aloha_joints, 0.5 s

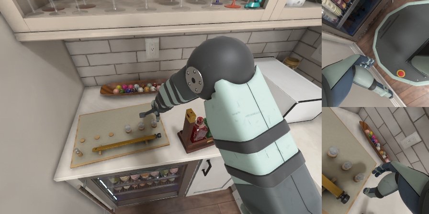R joints 137 -12 6 102 5 2 14, 577 -121 1050, 0 0 -100, 100 -3 0, 44, tips 13 11 105, 20 67 105, 6 68 105, -8 34 56. L joints 15 -2 -2 34 1 18 3, 27 189 480, -61 0 -79, -79 0 61, 81, tips 13 10 103, 18 -89 104, 3 -89 105, -11 -90 102. Torso joints 827. Base. Head -15 45. Camera 132 -20 1563, 68 -19 -71, -26 -96 0
[0.270, -0.033, -0.029, 0.593, 0.026, 0.317, 0.046, 1.00, 0.013, 0.010, 0.103, 0.018, -0.089, 0.104, 0.003, -0.089, 0.105, -0.011, -0.090, 0.102, 2.397, -0.203, 0.109, 1.777, 0.088, 0.029, 0.242, 0.54, 0.013, 0.011, 0.105, 0.020, 0.067, 0.105, 0.006, 0.068, 0.105, -0.008, 0.034, 0.056, 0.827, 0.000, 0.000, 0.000, -0.267, 0.785]

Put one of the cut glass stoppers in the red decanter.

[0.270, -0.033, -0.029, 0.592, 0.026, 0.317, 0.046, 1.00, 0.013, 0.010, 0.103, 0.018, -0.089, 0.104, 0.003, -0.089, 0.105, -0.011, -0.090, 0.102, 2.194, -0.222, 0.412, 1.499, 0.341, -0.032, 0.091, 0.54, 0.013, 0.011, 0.105, 0.020, 0.068, 0.105, 0.006, 0.068, 0.105, -0.008, 0.034, 0.056, 0.827, 0.000, 0.000, 0.000, -0.267, 0.786]
